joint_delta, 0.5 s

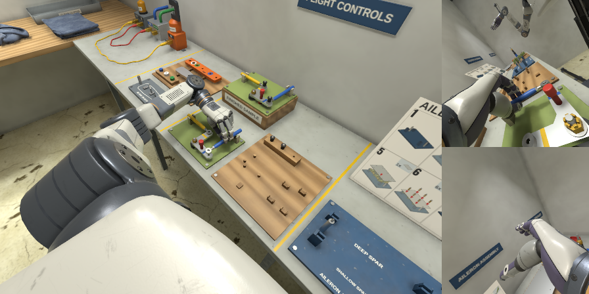R joints 32 54 23 137 28 -89 92, 478 -427 529, 94 20 -26, 29 -89 36, 96, tips 15 -12 123, 21 106 124, 4 106 125, -13 107 122, -28 104 102. L joints 22 55 -15 56 123 -104 -106, 441 429 50, 1 -54 -84, -1 84 -54, 9, tips 15 -35 124, 24 -58 125, 7 -59 125, -10 -42 56, -22 -42 51. Torso joints 766. Base. Head 49 50. Camera 100 58 605, 42 49 -77, 76 -65 0

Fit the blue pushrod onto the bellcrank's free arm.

R500500500500500500500500 L525466496413507459467491t503484495i498507497m499509496r500500500l501500500 B500500500 E500500
